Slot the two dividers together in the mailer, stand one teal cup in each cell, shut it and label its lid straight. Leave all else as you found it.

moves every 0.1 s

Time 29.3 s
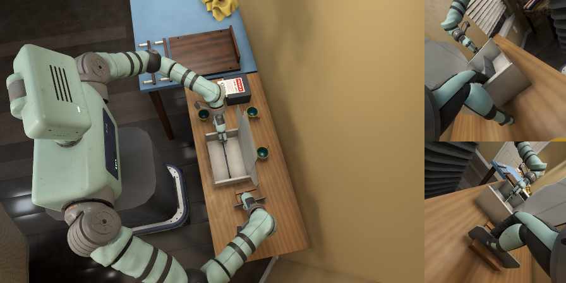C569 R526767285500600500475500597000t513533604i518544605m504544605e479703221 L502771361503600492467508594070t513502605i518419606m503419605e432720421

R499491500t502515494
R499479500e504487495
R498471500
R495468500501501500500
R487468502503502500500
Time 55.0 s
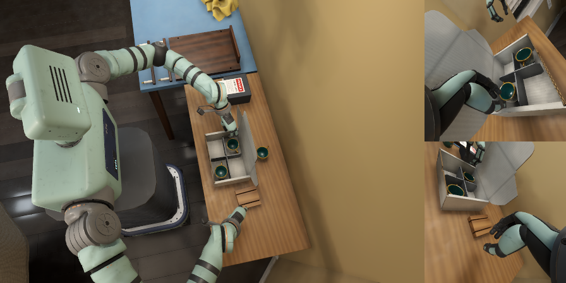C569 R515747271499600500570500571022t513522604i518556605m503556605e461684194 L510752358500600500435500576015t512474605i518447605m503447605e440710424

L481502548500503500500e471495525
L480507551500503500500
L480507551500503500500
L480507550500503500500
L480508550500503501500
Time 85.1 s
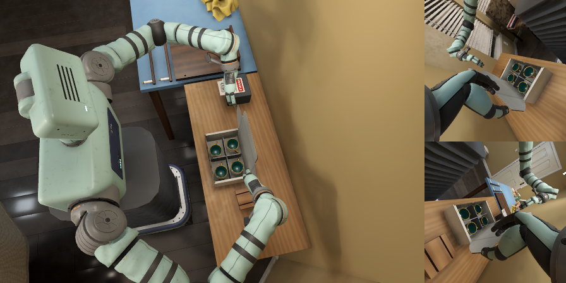C569 R529726297519596518452493587038t513514604i518564605m503564605e485686215 L514718376523597491504508600037t512486604i518436606m504435605e442694433

R506492513500482496500 L508504491501517496500
R506492514500482496500 L508504491502517496500
R506493513500482496500 L508504491502517496500
R504494511500485496500 L508504491501517496500
R503495508500490497500 L507504491501516497500
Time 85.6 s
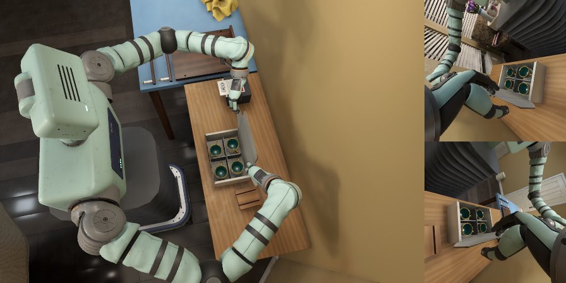C569 R533723304519595525426497568038t513514604i518564605m503564605e492686228 L519722371526595485537505593037t512486604i518436606m504435605e452695425

R501496504500495499500 L505502492501512497500
L503501494501508498500
L501499497501504499500
R499499499500500499500
R499499500
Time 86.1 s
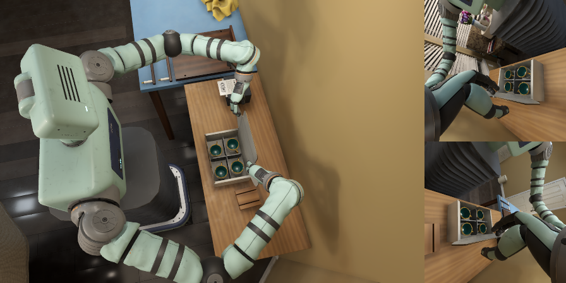C569 R533723305519595526424498565038t513514604i518564605m503564605e493686230 L521722369527595483547503588037t512486604i518436606m504435605e456695421

hold
hold
L499499500
R499503499 L499504500
R499512499 L500512501
R499518500 L501518501
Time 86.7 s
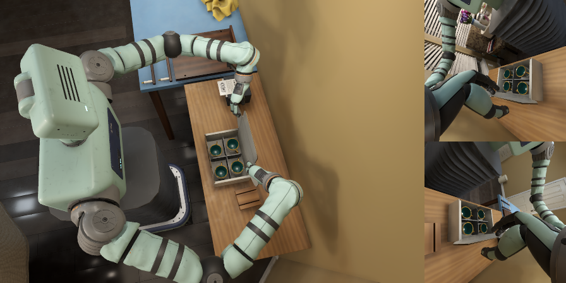C569 R533725305519595525424498565038t513514604i518564605m503564605e493687230 L521725369527595483546502589037t512486604i518436606m504435605e456696420

R499521500 L500520500
R499518501499502500500 L499518499500498499500
R498512501499506501500 L498513498501495500500
R497505502498510501500 L497506497502491501500
R496501502498514500500 L497502496502486501500
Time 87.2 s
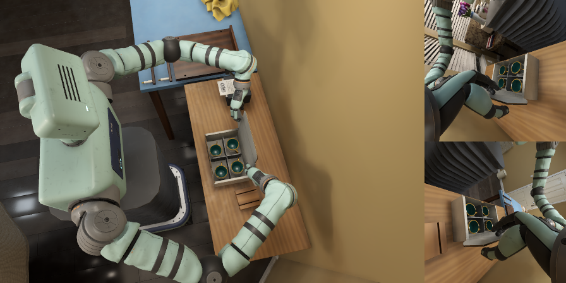C569 R533734305520596522430498572038t513514604i518564605m503564605e491692230 L521734369527595487539502592037t512486604i518436606m504435605e454701420

R494499502499517500500 L496499496501483501500
R494499502500518501500e496497488 L495499497500483501500
R494499501500517502500t500501500e496496489 L495499497499483501500
R494499500500517501500m500500501 L495499497499482501500
R495499501500517501500 L495499497499482501500
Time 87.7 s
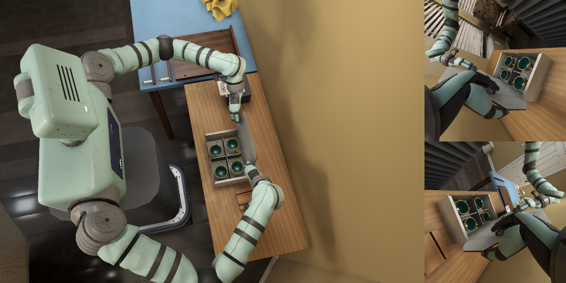C569 R531735306524596513458498591039t512513604i518564605m503565605e488691222 L519735367528596497507502600038t512487604i518436606m504435605e448704424

R494499501501517501500 L495499496499483501500m499500500
R494500502501518501500 L496499496499483501500t502499501
R494500502500518502500t502502500 L496499496499482501500e492507502
R494499503501517502500 L496499495498483500500t503498500e493507501
R494499504502517501500t502503500 L496499494498483500500e494505502
